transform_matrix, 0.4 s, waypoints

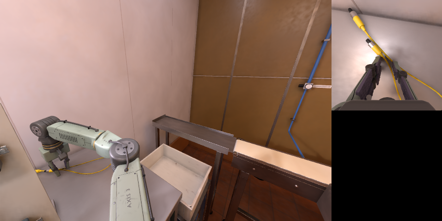R 830 280 902, 13 10 -99, 62 -79 0, 29. Base. Head -22 19. Camera 242 -36 1353, 87 -36 -33, -38 -92 0
matrix: 0.775 0.617 0.135 0.830 0.609 -0.787 0.101 0.280 0.169 0.003 -0.986 0.902; gripper: 0.029
base: 0.000 0.000 0.000
head: -0.391 0.338

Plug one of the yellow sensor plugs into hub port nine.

matrix: 0.774 0.618 0.136 0.847 0.610 -0.786 0.103 0.293 0.171 0.003 -0.985 0.901
